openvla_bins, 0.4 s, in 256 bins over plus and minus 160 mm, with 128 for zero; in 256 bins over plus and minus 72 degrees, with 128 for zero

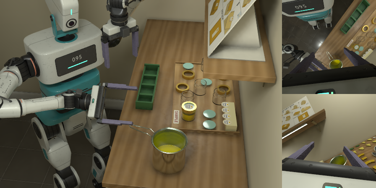R -34 45 1526, 98 8 -20, -13 96 -26, 128. L -80 -145 1610, 1 79 62, 80 -38 47, 128. Base. Camera 1290, -1 -79 -61

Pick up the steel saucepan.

137 137 132 163 157 127 255 128 128 128 128 128 128 255 128 128 128
